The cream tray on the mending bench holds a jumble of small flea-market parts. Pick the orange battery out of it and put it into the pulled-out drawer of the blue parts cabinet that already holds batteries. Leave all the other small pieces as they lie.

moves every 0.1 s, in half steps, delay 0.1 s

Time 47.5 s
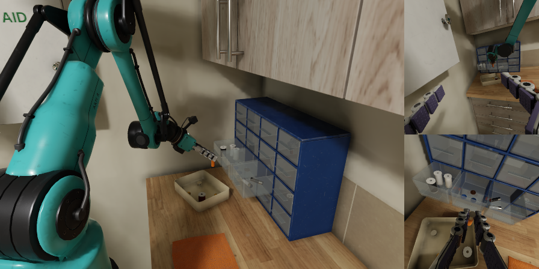C521 R512602466572564528537500407012e456489384 L354560420582507557557498418116e331478341

R607454449499512504500
R614490448500512502500
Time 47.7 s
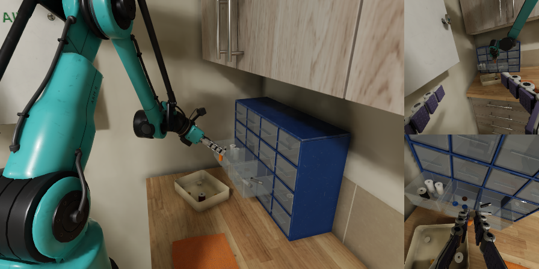C521 R520595462572565525533500406012e459484378 L354560420582507557557498418116e331478341

R607520449500510502500
R592542455500510502500
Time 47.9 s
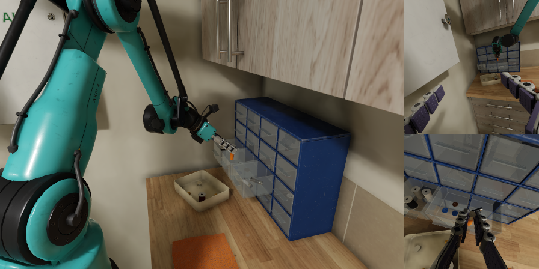C521 R530593457572566522530500404012e464483375 L354560420582507557557498418116e331478341

R571548463
R552544470500506502500
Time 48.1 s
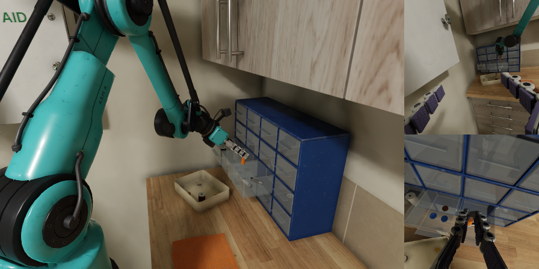C521 R540597453572567520527501404012e469485376 L354560420582507557557498418116e331478341

R531530480
R513512490
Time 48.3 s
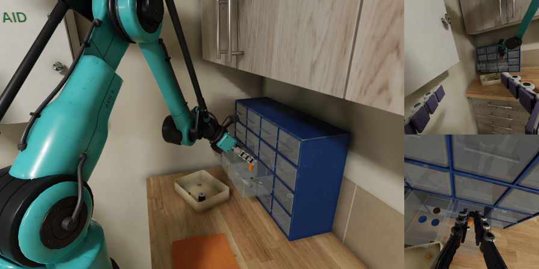C521 R545602450572567519525501403012e472488378 L354560421582507557557498418116e331478341

R503500494
hold
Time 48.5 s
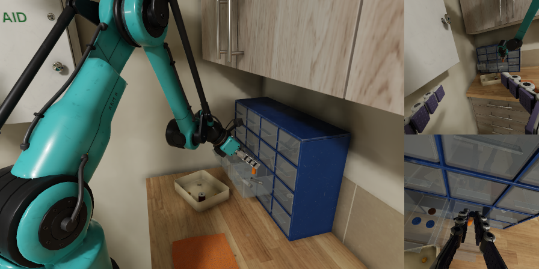C521 R547604449572567518524501403012e474489378 L355560420582507557557498418116e331478341

hold
hold
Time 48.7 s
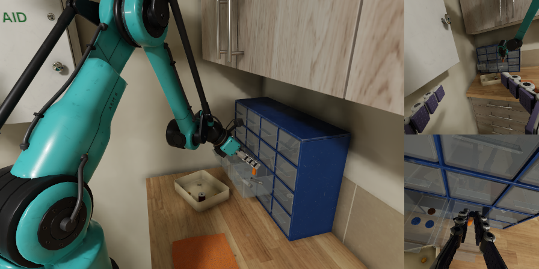C521 R547604449572567518524501403012e474489378 L354560420582507557557498418116e331478341

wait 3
R496496498
hold
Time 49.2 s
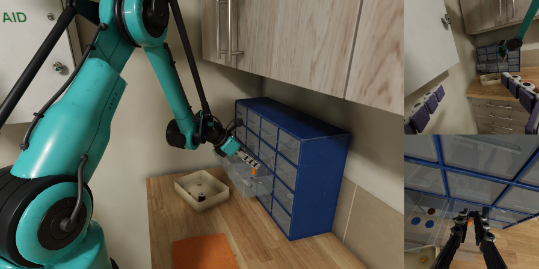C521 R547604449572567518524501403012e474489378 L354560420582507557557498418116e331478341

hold
hold
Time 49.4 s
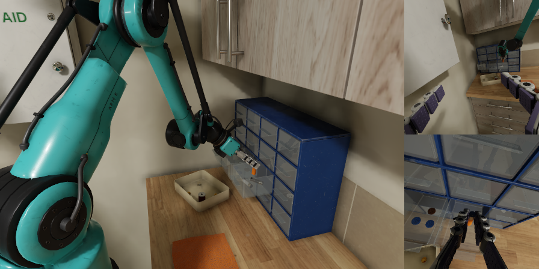C521 R547604449572567518524501403012e474489378 L354560420582507557557498418116e331478341

R504512499
R512530502498500500500
R518546504
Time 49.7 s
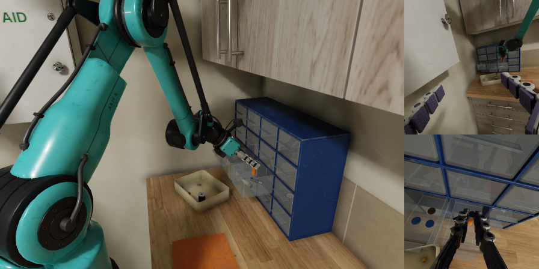C521 R547605449572567518524501403012e474489379 L354560420582507557557498418116e331478341

R519552507
R514548504
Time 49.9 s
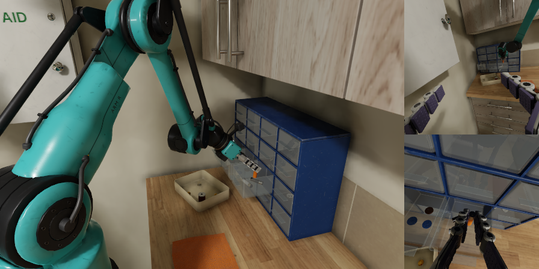C521 R549609450572567518524500403012e476493381 L354560420582507557557498418116e331478341

R506540501
R500526498
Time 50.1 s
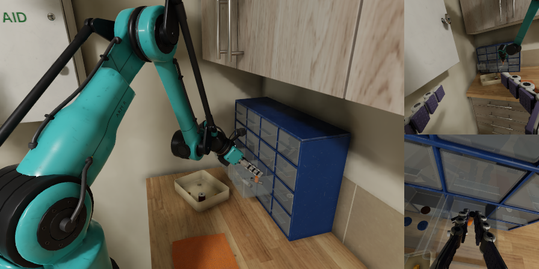C521 R551615450572567518524500403012e478499385 L354560421582507557557498418116e331478341

R496516498
hold
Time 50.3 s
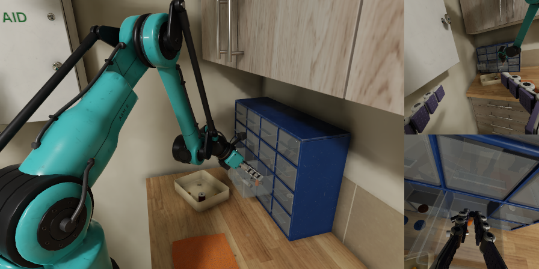C521 R551618450572567518524500403012e479500386 L354560420582507557557498418116e331478341

hold
R498498498500500500500
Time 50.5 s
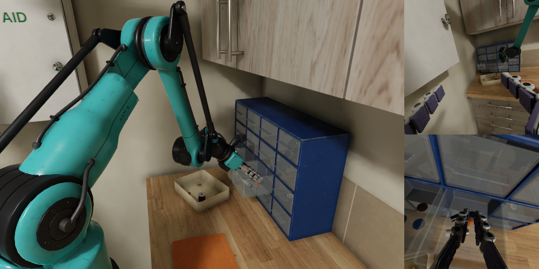C521 R551619450572567518524500403012e479501386 L354560420582507557557498418116e331478341

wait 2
R500498498500500500513
hold
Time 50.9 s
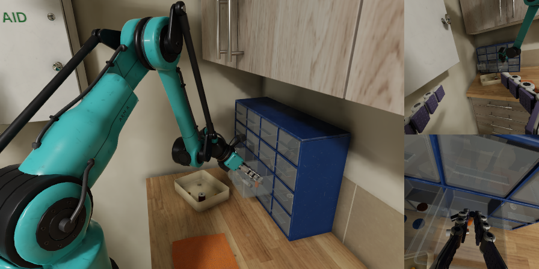C521 R550619450572567518524500403012e479501386 L354560420582507557557498418116e331478341

hold
hold
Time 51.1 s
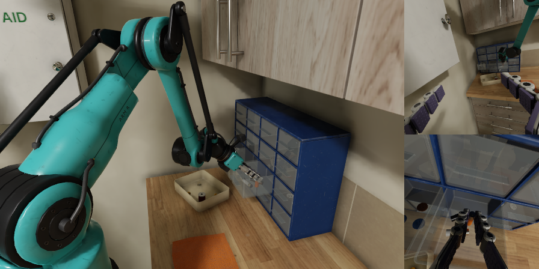C521 R550619450572567518524500403017e479501386 L354560420582507557557498418116e331478341

R498494498
hold
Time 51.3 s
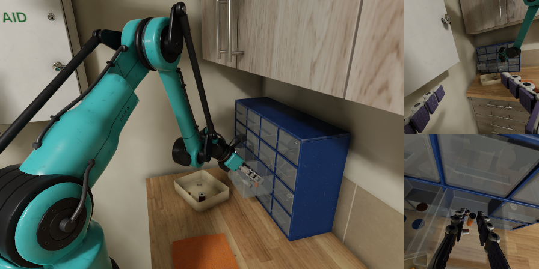C521 R551619451572567518524499403025e479501386 L354560421582507557557498418116e331478341

R496486498
R492474499
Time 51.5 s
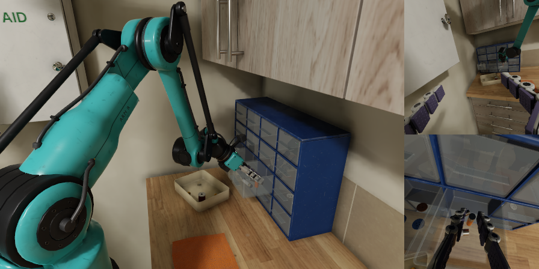C521 R551619450572567518524499403025e479501386 L354560420582507557557498418116e331478341

R482454498
R466434496
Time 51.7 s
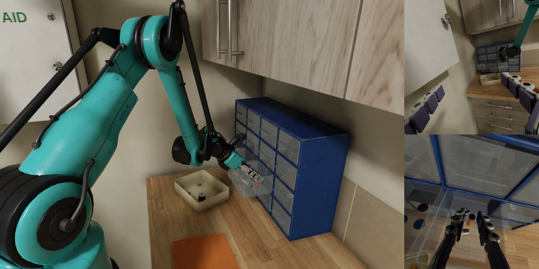C521 R550617451572567518524499403025e478499386 L354560420582507557557498418116e331478341

R449420489
R435416486
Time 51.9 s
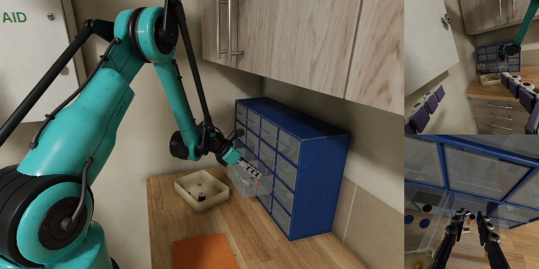C521 R548612451572567518524500403025e476495383 L355560421582507557557498418116e331478341

R426418480
R422422478
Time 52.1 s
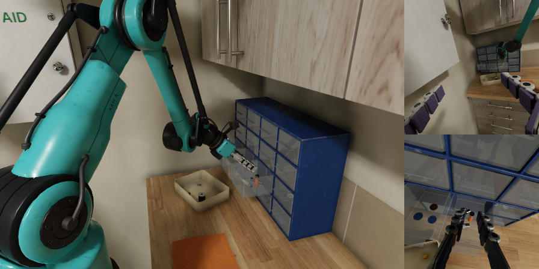C521 R542605450572567518524499403025e472489379 L354560420582507557557498418116e331478341

R426432476
R438444478500500498500
